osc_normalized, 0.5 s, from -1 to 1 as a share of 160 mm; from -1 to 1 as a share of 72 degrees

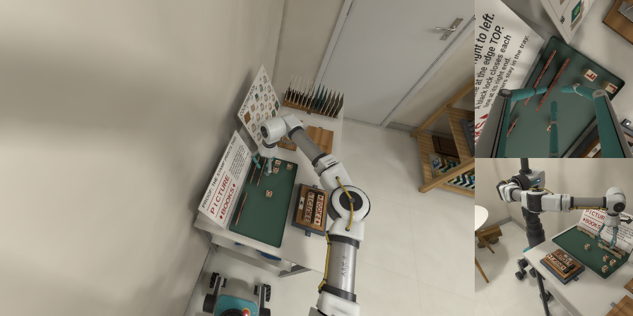R 710 -15 63, -1 0 -100, -12 -99 0, 34, tips 0 -24 200, 20 12 199, -20 12 199. Camera 189 11 935, 53 11 -84, 20 -98 0

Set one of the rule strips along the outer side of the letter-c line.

[0.005, 0.011, -0.033, 0.002, -0.001, -0.003, 0.63, 0.000, 0.014, -0.004, -0.013, -0.006, 0.000, 0.014, -0.009, 0.000]
